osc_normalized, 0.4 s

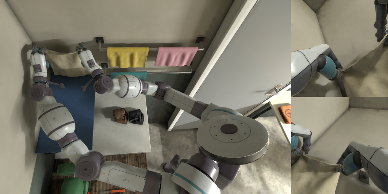R 933 26 1469, 92 -31 -25, 24 -9 97, 0, tips 20 47 154, 27 65 155, 6 62 153. L 1072 160 1466, 76 -60 -26, -20 16 -97, 0, tips 17 -44 153, 26 -63 155, 5 -61 155. Base. Camera 248 389 2227, 24 -43 -87, -78 -62 8

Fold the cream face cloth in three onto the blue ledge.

[0.012, -0.009, -0.062, 0.005, 0.018, 0.000, 0.99, 0.000, 0.000, 0.000, 0.000, 0.000, 0.000, 0.000, 0.000, 0.000, 0.014, -0.007, -0.062, 0.005, 0.018, 0.001, 1.00, 0.000, 0.000, 0.000, 0.000, 0.000, 0.000, 0.000, 0.000, 0.000, 0.000, 0.000, 0.000]
